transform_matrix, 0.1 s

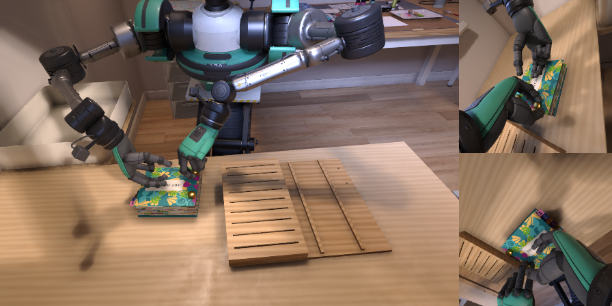R 506 -86 90, -14 92 -36, 7 -35 -93, 41, tips 14 18 124, 23 76 125, 6 71 123, -10 40 66, -21 39 60. L 459 -18 61, 0 0 -100, -77 64 0, 14, tips 19 -32 124, 25 -60 126, 5 -63 126, -10 -43 56, -22 -42 51. Base. Camera 990 153 570, -76 -11 -64, -12 99 -3
right matrix: 0.987 0.066 -0.144 0.506 0.158 -0.350 0.923 -0.086 0.011 -0.935 -0.356 0.090; gripper: 0.041; thumb: 0.014 0.018 0.124; index: 0.023 0.076 0.125; middle: 0.006 0.071 0.123; ring: -0.010 0.040 0.066; little: -0.021 0.039 0.060
left matrix: -0.637 -0.771 -0.003 0.459 -0.771 0.637 0.001 -0.018 0.001 0.004 -1.000 0.061; gripper: 0.014; thumb: 0.019 -0.032 0.124; index: 0.025 -0.060 0.126; middle: 0.005 -0.063 0.126; ring: -0.010 -0.043 0.056; little: -0.022 -0.042 0.051
base: 0.000 0.000 0.000

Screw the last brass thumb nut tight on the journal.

right matrix: 0.987 0.052 -0.149 0.506 0.158 -0.339 0.928 -0.093 -0.002 -0.939 -0.343 0.077; gripper: 0.055; thumb: 0.015 0.017 0.124; index: 0.023 0.077 0.125; middle: 0.006 0.098 0.122
left matrix: -0.637 -0.771 -0.007 0.460 -0.771 0.637 0.004 -0.019 0.002 0.008 -1.000 0.060; gripper: 0.031; thumb: 0.016 -0.022 0.124; index: 0.024 -0.072 0.124; middle: 0.006 -0.074 0.125; ring: -0.010 -0.042 0.059; little: -0.022 -0.041 0.054
